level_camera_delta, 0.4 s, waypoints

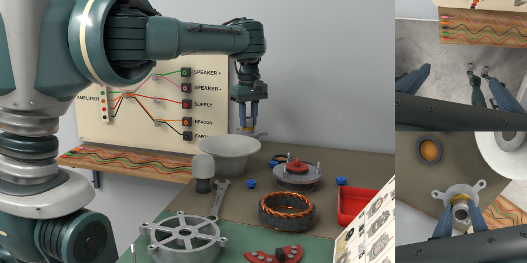R 153 380 1252, 1 100 -1, -90 0 -44, 29. L -449 230 1414, 0 100 0, 86 0 -51, 110. Base. Camera 481, 0 31 95, 100 2 0

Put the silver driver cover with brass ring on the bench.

R501551499500495500492 L500500499 B500500500
